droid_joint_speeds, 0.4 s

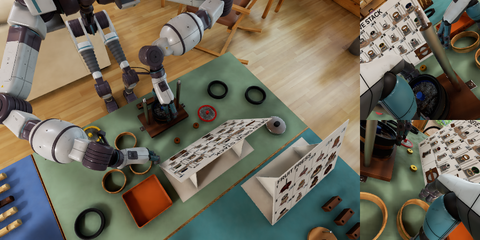R joints 104 37 -64 80 91 -68 -35, 861 -115 33, 0 0 -100, 34 94 0, 113, tips 22 -8 153, 34 125 155, 9 126 154. L joints 130 45 -98 124 53 -81 88, 694 92 90, -1 0 -100, -100 -8 1, 104, tips 22 3 153, 34 -122 155, 9 -119 154. Torso joints 291. Base. Camera 1147 -133 937, -37 27 -89, 51 86 5

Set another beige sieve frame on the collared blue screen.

[-0.01, 0.00, 0.00, -0.01, 0.00, 0.01, -0.01, 0.17, -0.002, 0.009, 0.000, 0.000, -0.014, 0.000, 0.000, -0.016, 0.000, -0.03, 0.00, -0.02, -0.01, -0.03, 0.02, 0.01, 0.25, 0.000, 0.000, 0.000, 0.000, 0.000, 0.000, 0.000, 0.000, 0.000, 0.000, 0.000, 0.000, 0.000]
